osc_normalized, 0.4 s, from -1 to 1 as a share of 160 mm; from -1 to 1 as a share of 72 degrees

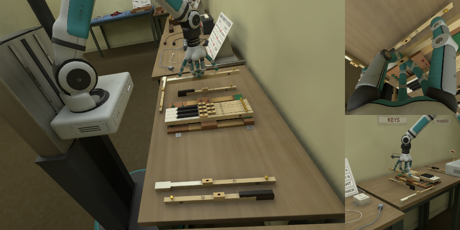R 474 296 119, 6 1 -100, -7 -100 -1, 7, tips 0 -13 146, 89 -29 145, 6 10 146, -5 10 146, -96 -31 142. Base. Camera 426 -535 537, -12 78 -61, 98 1 -17

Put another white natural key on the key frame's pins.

[-0.034, -0.646, -0.003, -0.001, -0.007, 0.027, 0.77, 0.000, 0.000, 0.000, 0.000, 0.000, 0.000, 0.000, 0.000, 0.000, -0.007, -0.001, 0.000, 0.000, 0.000, 0.000, 0.000, 0.000, 0.000]
